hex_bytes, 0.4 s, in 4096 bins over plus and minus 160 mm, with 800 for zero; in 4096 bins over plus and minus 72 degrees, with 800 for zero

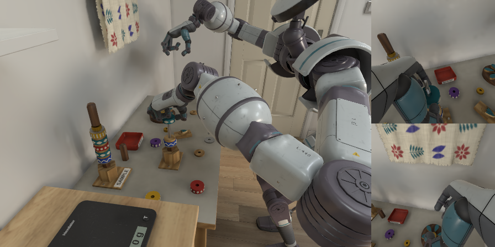R -55 261 1116, -11 87 -49, -97 1 24, 36, tips 23 19 142, 23 97 143, 9 55 92. L -73 414 741, 3 92 38, 100 0 -8, 27, tips 24 -26 133, 25 -91 135, 9 -55 78. Camera 605, -1 50 86, 100 2 0

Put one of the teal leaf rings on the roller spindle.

801800800800800800B168008008008008008008008008006EB80BAAC800800800E70800800800800800800800800800
